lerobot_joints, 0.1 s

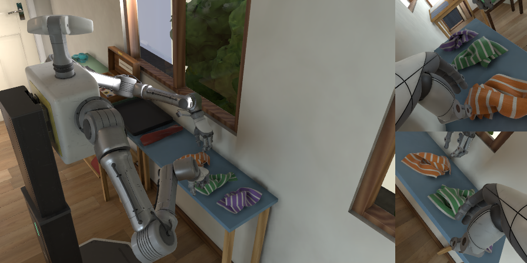R joints -10 58 -31 138 18 -57 36, 414 -292 102, 3 2 -100, 93 37 3, 34, tips 15 26 134, 26 75 136, 7 76 135, -11 44 71. L joints 56 23 -62 82 78 -58 -31, 625 -60 93, -1 1 -100, 0 100 1, 30, tips 15 -28 134, 26 -74 135, 7 -74 135, -11 -43 72. Torso joints 812. Base. Camera -283 -1148 1137, 52 65 -56, 79 -61 3
{"right_j1.pos": -9.7, "right_j2.pos": 58.5, "right_j3.pos": -31.1, "right_j4.pos": 137.9, "right_j5.pos": 18.1, "right_j6.pos": -56.6, "right_j7.pos": 36.4, "right_grip.pos": 32, "right_thumb_x.pos": 14.5, "right_thumb_y.pos": 25.7, "right_thumb_z.pos": 133.8, "right_index_x.pos": 25.7, "right_index_y.pos": 75.4, "right_index_z.pos": 135.5, "right_middle_x.pos": 7.0, "right_middle_y.pos": 75.6, "right_middle_z.pos": 135.0, "right_ring_x.pos": -10.8, "right_ring_y.pos": 43.8, "right_ring_z.pos": 71.2, "left_j1.pos": 55.6, "left_j2.pos": 22.5, "left_j3.pos": -61.6, "left_j4.pos": 82.2, "left_j5.pos": 77.6, "left_j6.pos": -57.9, "left_j7.pos": -31.4, "left_grip.pos": 29, "left_thumb_x.pos": 14.8, "left_thumb_y.pos": -27.9, "left_thumb_z.pos": 134.2, "left_index_x.pos": 25.6, "left_index_y.pos": -73.7, "left_index_z.pos": 135.2, "left_middle_x.pos": 7.2, "left_middle_y.pos": -74.0, "left_middle_z.pos": 135.2, "left_ring_x.pos": -10.6, "left_ring_y.pos": -43.3, "left_ring_z.pos": 71.9, "t1.pos": 811.8, "forward.pos": 0.0, "left.pos": 0.0, "turn_left.pos": 0.0}

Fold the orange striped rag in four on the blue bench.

{"right_j1.pos": -9.7, "right_j2.pos": 58.5, "right_j3.pos": -31.1, "right_j4.pos": 137.9, "right_j5.pos": 18.0, "right_j6.pos": -56.7, "right_j7.pos": 36.4, "right_grip.pos": 32, "right_thumb_x.pos": 14.3, "right_thumb_y.pos": 25.1, "right_thumb_z.pos": 133.8, "right_index_x.pos": 25.5, "right_index_y.pos": 75.8, "right_index_z.pos": 135.4, "right_middle_x.pos": 6.9, "right_middle_y.pos": 75.1, "right_middle_z.pos": 135.4, "right_ring_x.pos": -10.8, "right_ring_y.pos": 43.9, "right_ring_z.pos": 71.2, "left_j1.pos": 56.8, "left_j2.pos": 18.8, "left_j3.pos": -62.0, "left_j4.pos": 76.7, "left_j5.pos": 78.1, "left_j6.pos": -56.8, "left_j7.pos": -35.6, "left_grip.pos": 28, "left_thumb_x.pos": 14.6, "left_thumb_y.pos": -27.4, "left_thumb_z.pos": 134.2, "left_index_x.pos": 25.6, "left_index_y.pos": -73.6, "left_index_z.pos": 135.2, "left_middle_x.pos": 7.2, "left_middle_y.pos": -74.4, "left_middle_z.pos": 135.2, "left_ring_x.pos": -10.6, "left_ring_y.pos": -42.6, "left_ring_z.pos": 71.3, "t1.pos": 811.7, "forward.pos": 0.0, "left.pos": -0.1, "turn_left.pos": 0.0}
